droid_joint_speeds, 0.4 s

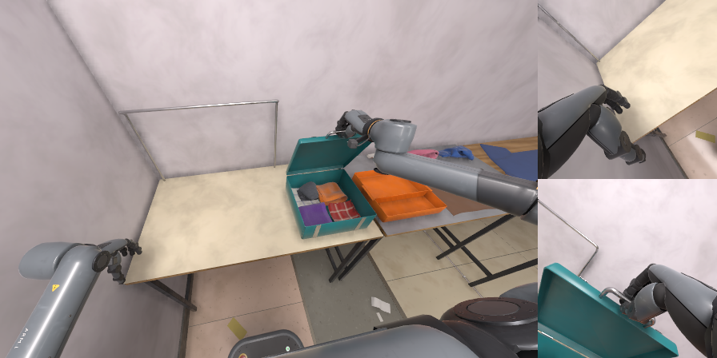R joints 20 92 -34 113 12 -27 83, 654 -369 413, 55 1 -83, 83 1 55, 0, tips 17 42 122, 24 51 123, 6 49 123, -13 51 121. L joints -18 36 4 123 33 -77 11, 419 393 151, -20 0 -98, -98 -1 20, 80, tips 17 2 123, 28 -94 125, 6 -95 124, -17 -94 121. Torso joints 797. Base. Head -10 45. Camera 133 -15 754, 69 -12 -71, -17 -98 0

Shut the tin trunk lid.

[-0.91, 0.39, 0.58, 0.22, -0.45, 0.13, 0.66, 1.00, 0.000, 0.000, 0.000, 0.000, 0.000, 0.000, 0.000, 0.000, 0.000, 0.000, -0.003, -0.002, 0.00, 0.00, 0.00, 0.00, 0.00, 0.00, 0.00, 0.17, 0.000, 0.000, 0.000, 0.000, 0.000, 0.000, 0.000, 0.000, 0.000, 0.000, 0.000, 0.000, -0.001, 0.000, 0.000, 0.000, 0.00, 0.00]
